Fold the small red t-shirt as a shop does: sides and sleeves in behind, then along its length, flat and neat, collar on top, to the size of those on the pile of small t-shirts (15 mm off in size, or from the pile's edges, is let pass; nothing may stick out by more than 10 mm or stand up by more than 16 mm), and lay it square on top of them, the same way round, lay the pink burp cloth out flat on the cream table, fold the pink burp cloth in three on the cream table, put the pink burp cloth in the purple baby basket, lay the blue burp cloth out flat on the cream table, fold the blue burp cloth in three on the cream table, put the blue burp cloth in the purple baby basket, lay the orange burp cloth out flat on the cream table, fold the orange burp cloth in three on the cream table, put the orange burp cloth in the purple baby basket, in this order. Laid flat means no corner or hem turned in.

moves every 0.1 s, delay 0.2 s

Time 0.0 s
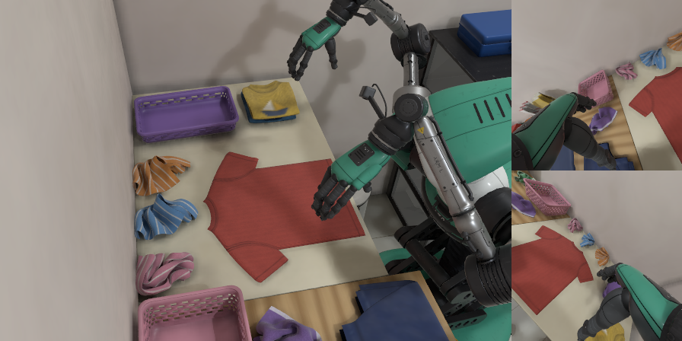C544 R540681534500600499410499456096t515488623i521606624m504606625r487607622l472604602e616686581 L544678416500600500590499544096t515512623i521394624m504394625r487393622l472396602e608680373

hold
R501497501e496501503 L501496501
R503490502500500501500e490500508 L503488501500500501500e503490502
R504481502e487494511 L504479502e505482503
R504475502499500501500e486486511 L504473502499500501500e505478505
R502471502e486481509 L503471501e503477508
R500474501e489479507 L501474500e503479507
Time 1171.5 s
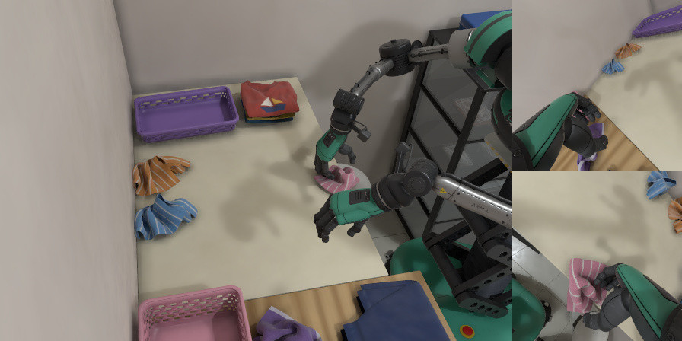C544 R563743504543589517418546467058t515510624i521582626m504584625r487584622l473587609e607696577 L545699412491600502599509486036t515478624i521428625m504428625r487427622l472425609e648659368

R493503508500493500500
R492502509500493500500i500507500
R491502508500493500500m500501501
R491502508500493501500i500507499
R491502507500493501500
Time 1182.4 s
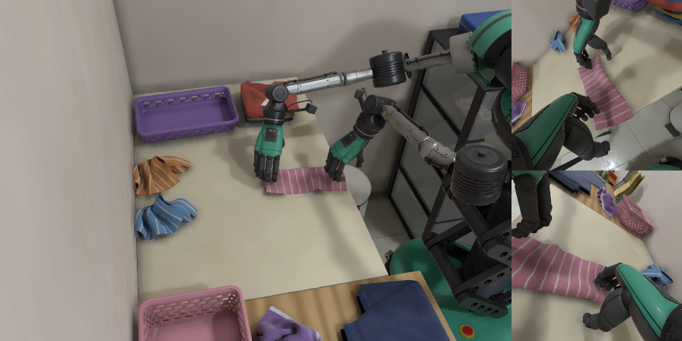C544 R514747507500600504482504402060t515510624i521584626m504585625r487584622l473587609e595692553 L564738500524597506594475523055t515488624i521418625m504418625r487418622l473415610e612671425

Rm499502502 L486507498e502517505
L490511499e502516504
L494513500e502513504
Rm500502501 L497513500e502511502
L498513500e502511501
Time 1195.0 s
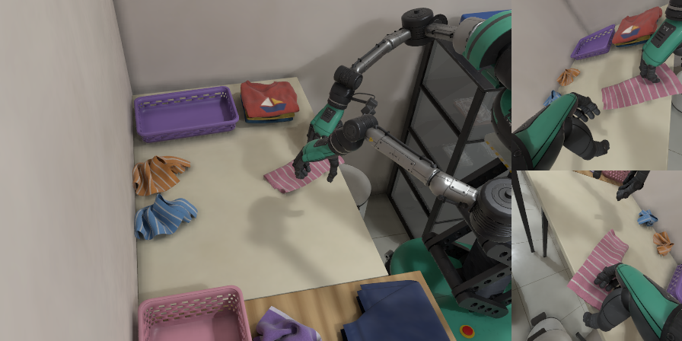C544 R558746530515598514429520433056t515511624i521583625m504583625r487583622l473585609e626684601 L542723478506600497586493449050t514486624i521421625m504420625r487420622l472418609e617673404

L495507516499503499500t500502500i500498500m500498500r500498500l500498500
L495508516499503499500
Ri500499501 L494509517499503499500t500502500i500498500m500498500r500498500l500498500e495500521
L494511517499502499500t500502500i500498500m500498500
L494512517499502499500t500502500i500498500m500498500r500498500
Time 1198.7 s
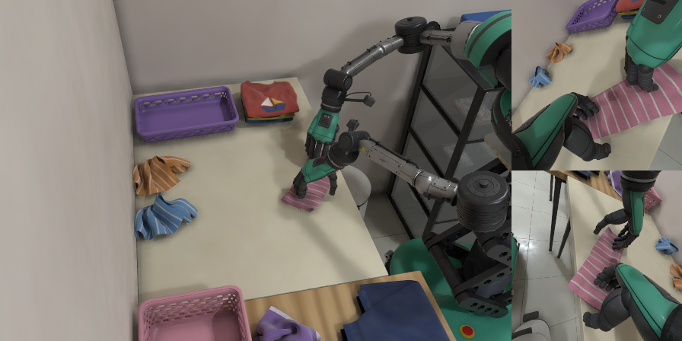C544 R555746525509598518457520412056t515511624i521582625m504582625r487583622l473585609e620688596 L545747486515599496596485475062t515491624i521415625m504415625r487415622l472412609e615681416

R500501495501490500500m500500501 L515500492499491499500
R501501494500491500500i501502500 L516500493499491499500i500501500
R501501495500491500500 L516501494500491499500
R501501495500491499500 L515501495500491499500
R502501495500491499500 L515501495500491499500
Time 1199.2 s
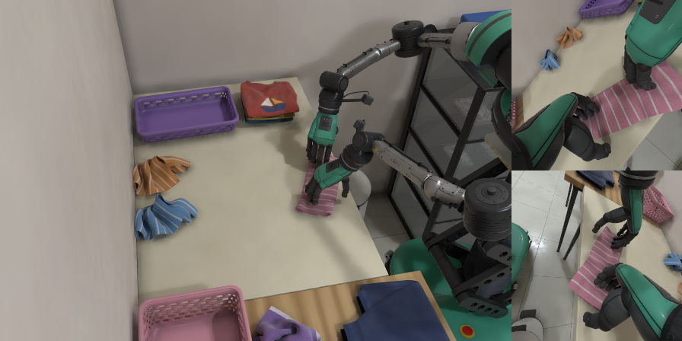C544 R555746522505598520472520406056t515511624i521582625m504582626r487583622l473585609e618690593 L553747482516599499598484492062t515491624i522414626m504415625r487415622l472412609e616680410

R502501496500492500500 L515501496500491498500i499501499
R502501496501492500500i500501500e495499497 L515500497500492498500
R502501495501492500500 L514500497499492499500
R502501495500493500500 L513500498499493499500
R502501496500493499500m499500500 L513500499500493499500
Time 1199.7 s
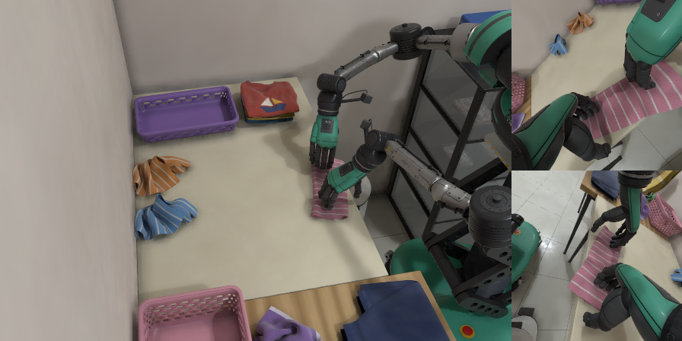C544 R555746520502598520487520403056t515511624i521583625m504582626r487583622l473585609e616690591 L561747480518598502598482508062t515491624i521415625m504415625r487415622l472412609e618681406

R502501497500493499500i500501500 L512500499500493499500
R502501497500494500500 L512500499500493499500e501498499
R502501496500494500500m500501500 L511500499500494499500i500500501
R502501496501494500500 L511500499500494499500
R501501497501495500500 L510501500500495499500
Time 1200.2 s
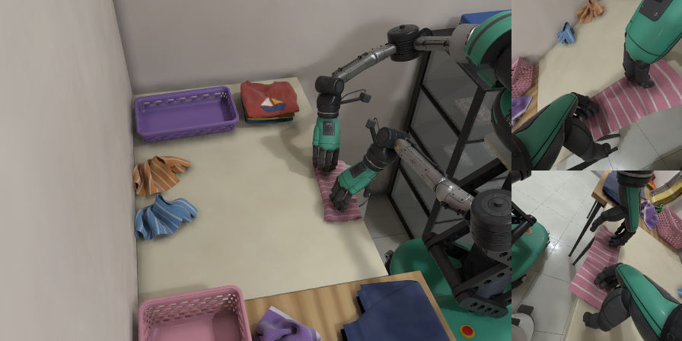C544 R556746518500598520499520402056t515511624i521582625m503582626r487583622l473585609e614691589 L568747480518598504596482521062t515491624i521415625m504415625r487415622l472412609e618682405

R501501499500497500500i500501500m501501500 L506501500500497500500
hold
Li501500500
Rm500501500 L501501500500500499500
hold
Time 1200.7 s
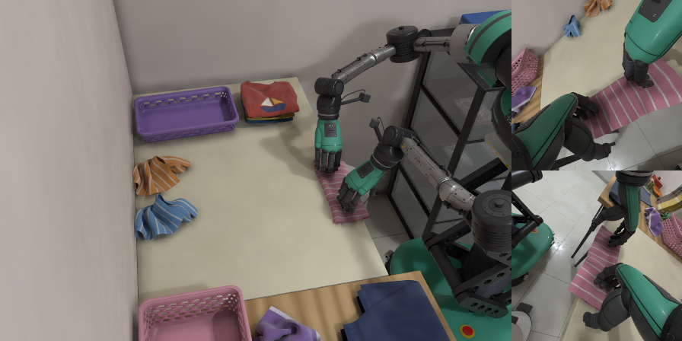C544 R557746517498598520506520402056t515511624i521582625m504582625r487583622l473585609e613691588 L572747479517598506594482528062t515491624i521415626m504415625r487415622l472412609e619682405

R501501500 L502501500i500500499
R502499501t500501500i500500501 L503500500
R502491501 L502495500
R502483500500501500500r500498500l500498500 L501490500i500501500
R501485500499505500500t500505500i500497499m500499500r500494500l500494500 L500488501
R500493501498508500500t500501500i500500499r500499500l500499500 L500491501m500501500
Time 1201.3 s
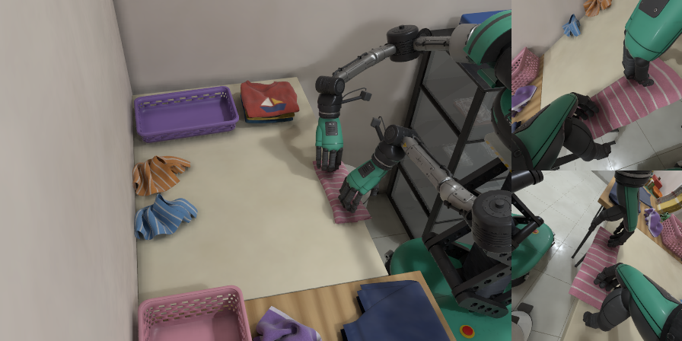C544 R557744517499598520506520402056t515512624i521583626m504582625r487583622l473585609e614691589 L573745479518598506594481528062t515491624i521415625m504415625r487415622l472412609e619682404

R500497501498510501500t500503500m500498500r500497500l500498500 L500495500500502501500
R501498501498510501500t500499500i500499500m500500501r500502500l500502500 L501498500499503503500i500501500m500500501r500501500l500501500
R502499500497511501500i500498500m500499500 L501499499499503503500t500499500m500501500
R502499500497511501500m500499500r500501500 L501499498500503503500m500501500l500501500
R503499501497512501500 L502500497500504504500t500495500i500503501
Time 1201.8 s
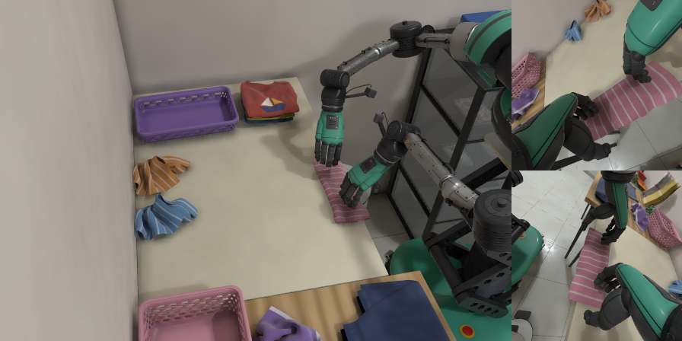C544 R558741517501599517491517402052t515514624i521581625m504581626r487580622l472582609e616689592 L573742479516599504595484526061t515491624i521416625m504415626r487415622l472413610e619680404

R504498501497513501500t500501500r500499500l500499500 L502500497500504504500t500498500i500501501m500502500r500501500l500501500
R504499500497513502500t500505500i500498500m500499500 L502500496499504503500t500496500i500503500
R504499500497513502500t500502500m500498500r500499500 L502500496499504504500t500499500i500501500m500502500r500502500l500502500
R505499501496514501500t500504500i500498500 L503500495500504504500t500500499l500501500
R505499501496514501500t500499500i501500500m500499500r500499500l500499500 L503500495500504504500t500501500r500502500l500501500
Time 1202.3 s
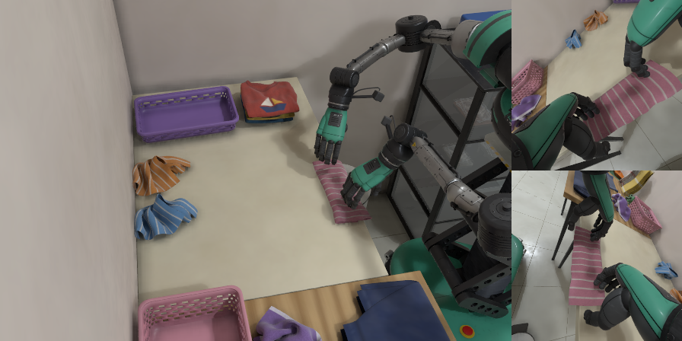C544 R559740517502599510468510406049t515516624i521579625m504580625r487580622l472582609e621687596 L573742478510599502598490519055t515488624i521419625m504417625r487416622l472415610e620680401

R504500501496514501500i500499500m500499500 L503501494499505504500t500500501m500501500
R504500501497515502500t500499500 L503501494499505504500t500500501r500502500l500501500e503496491
R505501501497515502500 L503500495500504504500t500495500i500503500m500501500e503496491
R505501501498514503500 L503500494500504504500t500498500i500502500m500502500
R505501501498514503500 L502500495500504504500t500497500i500502500r500501500l500501500
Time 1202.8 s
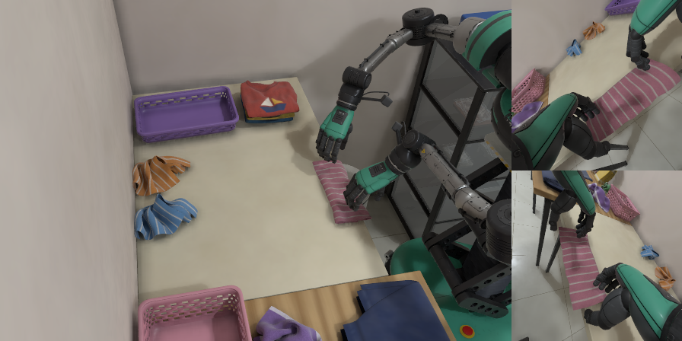C544 R562740517502600503444503417047t515516624i521578625m504578625r487579622l472581609e627684601 L575743475502600501599498511054t515488625i521419626m504419625r487419622l472417610e622679396

R505501500498514503500 L502501495499504504500t500495499i500504499m500504499r500501500l500502500
R505502500498513503500 L502502496499504504500t500500499i500501500m500501500
R505502500498513503500 L502501497500504504500t500500499i500501500r500501500
R505503500498513503500 L502501498500504503500t500502500i500499500r500501500
R504503500498512503500 L502501498500504503500m500501500r500502500l500501500
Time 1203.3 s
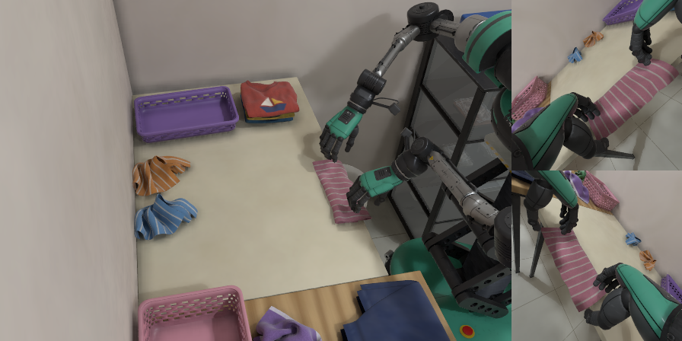C544 R564741517497600498425497434047t515516624i521577625m504578625r487579622l472581609e631681604 L575743472495600500600505503046t515483624i521422625m504422625r487420622l472419610e624679392

R504504500498511503500 L501502499500503503500r500501500
R503505501498510502500 L500504499499502503500
R502505500499510502500 L500507500
R501506500499509502500 L500510500
R501512500499506502500 L500511500
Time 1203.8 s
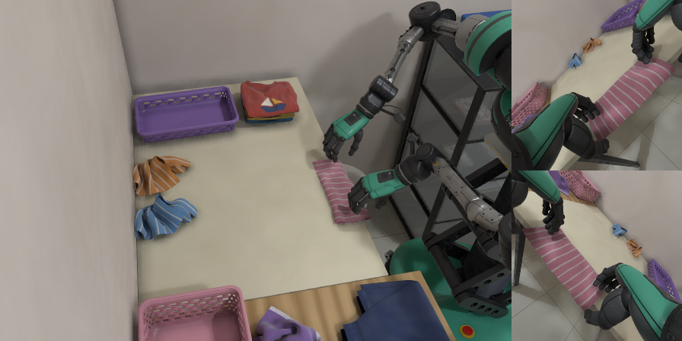C544 R566743517492600495413491451047t515516624i521577625m504578625r487579622l472581609e633681605 L576745472489599500599511498047t515484624i521422625m504422625r487422622l472420610e626679390

R501518500500503501500 L500510500
R501513500 L501506500
hold
Ri500501500
hold
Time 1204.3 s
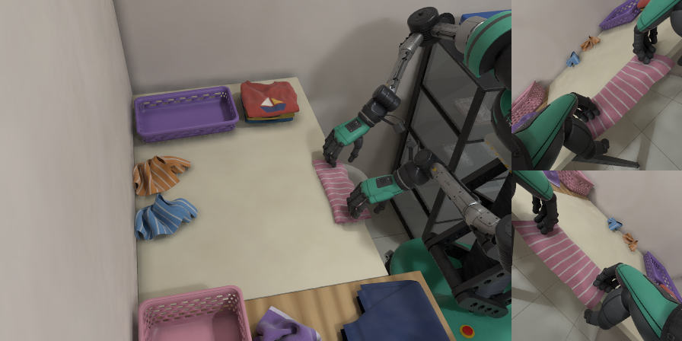C544 R566749517489599495410488458046t515516624i521577625m504578625r487579622l472581609e633685604 L576749472489599500599511498047t515484624i521422625m504422625r487422622l472420610e626682390

hold
R501503501498500504500t500499500i500501500m500501500 L500502500501500505500m500499500l500499500e501501499
R501505502496500509500i500502500r500501500l500501500 L501504500501500510500t500501500i500499500r500499500
R502505502495500511500m500502500 L503504500500500512500m500498500
R502505502495500512500t500498500i500502500m500502501l500501500 L503504500500500513500
R501505501495500513500m500502501l500501500 L501505500501500513500
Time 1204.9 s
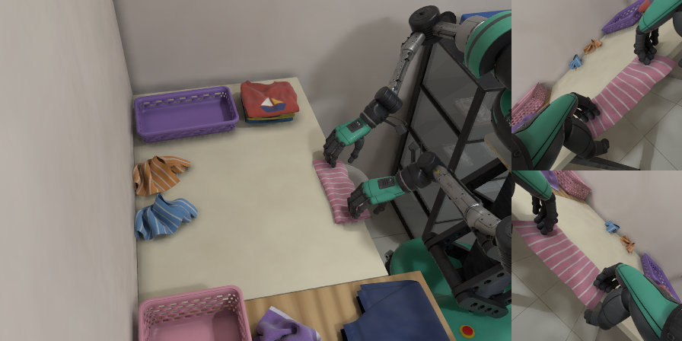C544 R566749517483598492411481459048t515515624i521578625m504578625r487579622l472581609e635684605 L576750472482598501598518498048t515484624i521422625m504422625r487421622l472419610e627683390

R501506501494500514500m500502501r500501500l500501500 L501504500501500512500
R501506501493500515500 L501504500500500512500e502508503
R502505500493499515500t500501500i500498500m500499500r500499500l500499500 L501504500500500512500t500498500i500502500m500502500r500502500l500501500e501508504
R501503499495499512500t500505500r500494500l500494500 L500502500501500512500t500496500m500501500r500505500l500505500e501508503
R499502499496499510500t500502500m500497499r500498500l500499500 L499501500501500510500t500498500m500502500r500502500l500501500
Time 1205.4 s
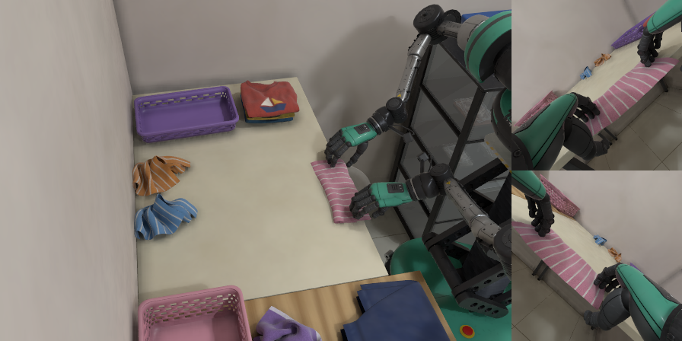C544 R566752517460590482418456463052t515514624i521580625m504581626r487580622l472582609e640685607 L576752472460592501592540498049t515485624i521421625m504421625r487421622l472419610e629689390

R498501499496500509500t500503500i500498500r500495500l500496500 L498500500500500509500t500497500i500501500m500501500r500504500l500505500
R499501499496500509500t500509499i500495500m500497500l500497500e502508497 L498501500500500510500t501491499i500505500m500503500r500504500
R498501500496500510500t500502500i500496500m500496500r500499500l500498500 L499501501501500511500t500497500i500504500m500504500r500502500l500502500
R498500500495500511500t500505499i500497500m500498500r500497500l500497500 L499501501501500512500t500496500m500502500r500503500l500502500
R499502500495500511500t501512498i500493499m500495499r500496500l500496500 L498501500500500512500t499501501i500501500m500501500r500501500
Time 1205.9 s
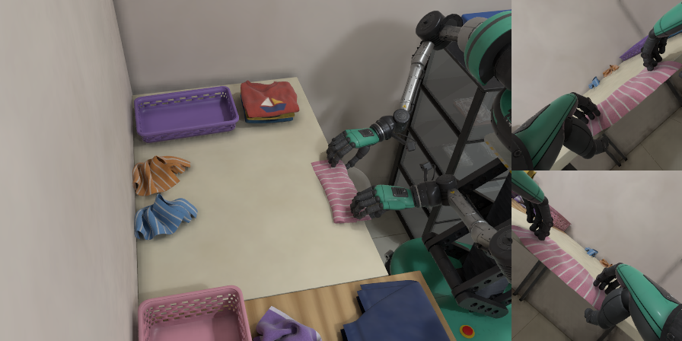C544 R566752517444579474428439467043t515519624i521577625m504578625r487575622l472577609e642690606 L574752472443582501582557498041t515480624i521424625m504423625r487426622l472424610e629692392

R498500499495500511500t502521495i500489498m500494499 L498501499500500512500t500498500i500504500m500505500r500504500l500504500
R498496498t502519495i500489498m500493499r500497500l500496500 L498497500501500509500t500497500l500504500
R498492499500500500500t501514496i500491498m500494499r500496500l500496500 L499495500500500505500t500496500i500504500m500505500r500505500l501505500
R498490500502500497500t500506499i500496500m500496500r500495500l500495500 L500493500500500501500t500497500i500504500m500505500r500504500l501504500e497495500
R498491499502500497500t499501501i500501501r500495500l500495500 L500493500500500499500t500497500i500504500m500505500r500505500l500505500
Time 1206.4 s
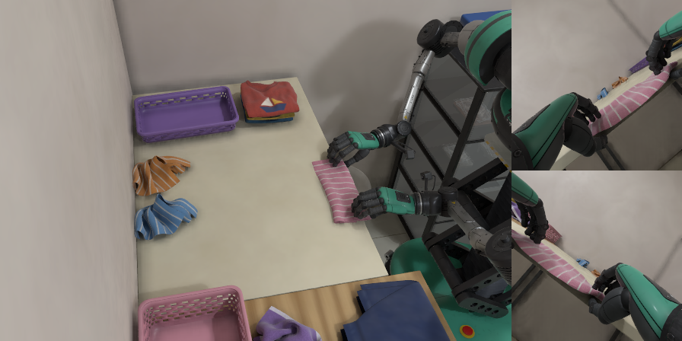C544 R564752516432566468440425473016t516536621i521565624m504570624r487570622l472572609e644695604 L573751472428569502569572498032t515476624i521430625m504429625r487430622l472428610e630697395

R498492500502500497500t499496502i500504502m500500501r500496500l501496500 L500493500500500497500t500496500i500504500m500505500
R498492500502500496500t499497501i500502501m500499501r500496500l501496500 L500494499500500496500i500504500m500505500r500505500l500505499
R500493500t499500500 L501494500500500497500t500496500i500504500m500505500r500504500l500504499
R502495500i500498500m500498500r500498500l500498500 L501495500t500496500i500504500m500505500r500505500l500506500
R502496501t500502500r500498500 L502496500i500504500m500505500r500504500
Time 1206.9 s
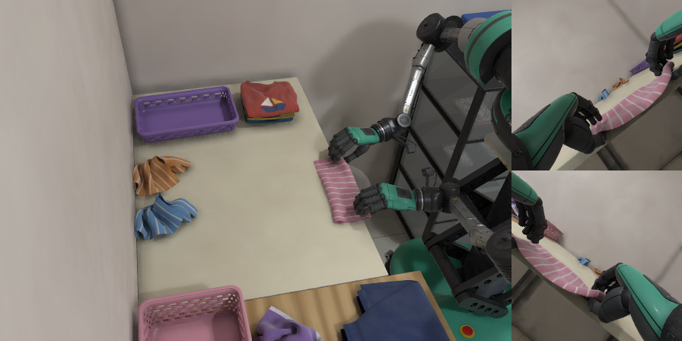C544 R564748516436571470436429470015t516534623i521564625m504566625r487563622l473565609e643691606 L573748472429571502571571498020t515471624i521436625m504437625r487437622l472435609e630694393

Rt500503500i500497500m500498500l500499500 Lt499496500i500504500m500505500r500506500l500505500
R501499500500500498500t499499502i500498501m500496501r500495500l500495500 L500499500500500498500t499496500i500505500m500505500r500506500l500506500
R501500500501500497500t499499502i500497501r500494500l500494500 L500499500500500497500t500496500i500505500m500505500r500506500l500506500
R500499500t499500501i500496500m500495500r500494500l500494500 Lt500496500i500505500m500505500r500506500l501505500
Rt500504501i500494500m500494500r500494500l500494500 Lt500496500i500505500m500505500r500506500l501506500
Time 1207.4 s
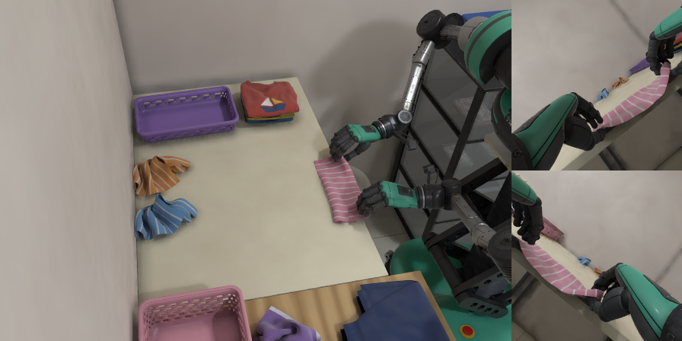C544 R565746516437572471434431470010t516537623i521561625m504563625r487560622l473562609e643688607 L574747472431572502572569498007t515465624i521442625m504444625r487445622l472443609e630694393

Rt500505500i500494500m500494500r500494500l500494500 Lt500496500i500505500m500505500
Rt500505500i500495500m500494500r500494499l500494500 Lt500495500i500505499m500505500
Rt500507499i500494499m500494499r500495499l500495500 Lt500493499i500506498
Ri500493499m500494500 Li500503499m500503499
Rt500506499m500494499 Lt501486495i499508497m500505497
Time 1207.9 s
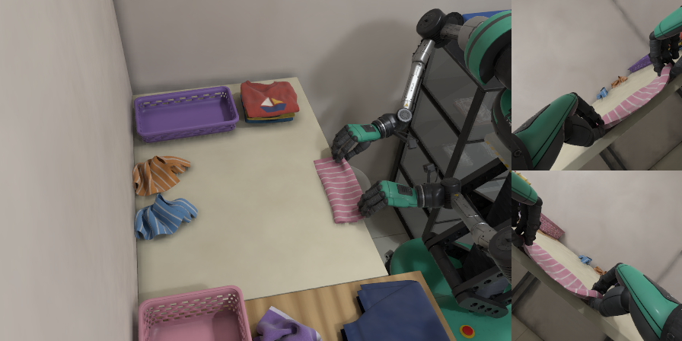C544 R565746516438573471433432469001t515539625i521554626m504555626r487550622l472552610e643688607 L574746472432573502573568498000t515463625i521448626m504450627r487453622l473451609e630693392

Rt500504499m500495499 Lt502478491i498512495m501508495
Rt502515495i499492497m500495497 Lt503473488i498515494m501509495
Rt503524491i499488495m501493496
Rt503529488i498485494m501492495
hold
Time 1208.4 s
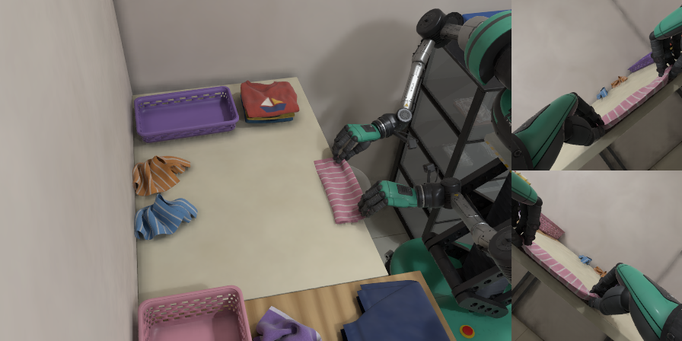C544 R565746516438573471433432469000t514538626i521552626m504552627r487547621l472549610e643688607 L574746472432573502573568498000t515462625i521449626m504451626r487453622l473451609e630693392

hold
hold
hold
R499497500500500499500 L499497500500500499500
R498495499501500498500 L498494499500500498500
R497493499501500497500 L497492499500500497500
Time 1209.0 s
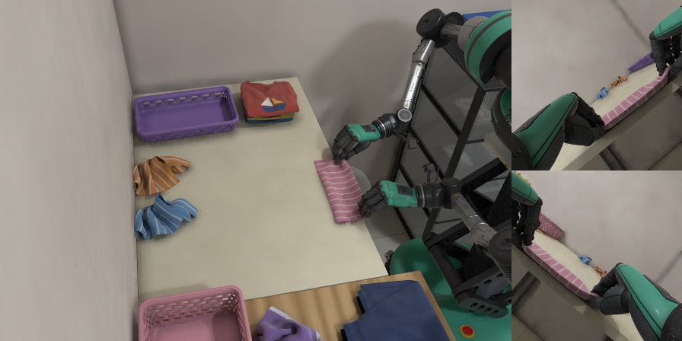C544 R565746516438573471433432469000t513539625i519552626m504552626r487547621l472549610e643688607 L574746472432573502573568498000t515462625i521450626m504451626r487453622l473451609e630693392

R497492499501500497500 L497492499500500497500
R496492500502500497500 L496491499499500497500
R494492499502500497500 L495491499499500497500
R493491499502500497500 L493490499500500496500e497489498
R493491499502500496500 L492490498500500495500
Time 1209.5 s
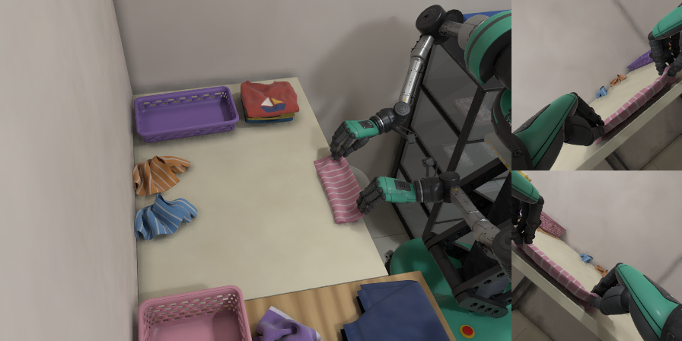C544 R563743516442577473430436468000t513539625i519552626m504552626r487547621l472549610e641685607 L572742471436577501577564498000t515462625i521450626m504451626r487453622l473451609e630691391

R490489498503501494500 L490489498500500493500
R487488497503501491500 L488488498500500491500
R485487497504500490500 L485487498500500490500
R484487497504500490500 L483487497499500490500
R483489497504500490500 L482489496499500489500e496482499
